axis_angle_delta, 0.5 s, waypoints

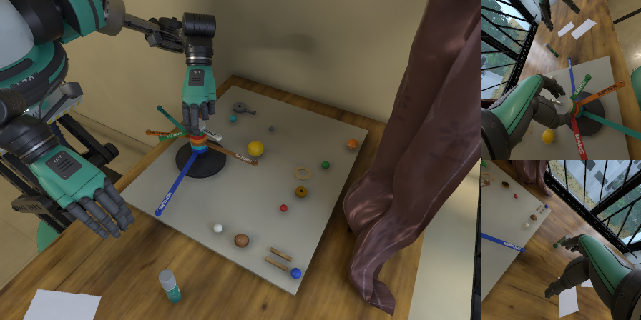R 462 -119 172, 0 0 -100, 100 0 0, 96, tips 15 -12 123, 21 106 124, 4 106 125, -13 107 122, -28 104 102. L 447 181 140, 0 0 -100, -47 88 0, 39, tips 15 -18 125, 23 -72 126, 6 -73 126, -10 -43 56, -22 -42 51. Base. Camera 835 -269 641, -34 58 -74, 86 50 0

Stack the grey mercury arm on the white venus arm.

right position: 0.0 0.0 0.0
left position: 1.1 1.2 4.9; gripper: 5.4; thumb: 0.0 0.6 0.0; index: 0.0 -0.9 0.0; middle: 0.0 -0.8 0.0; ring: 0.0 0.2 0.4; little: 0.0 0.2 0.3
base: 0.0 0.0 0.0
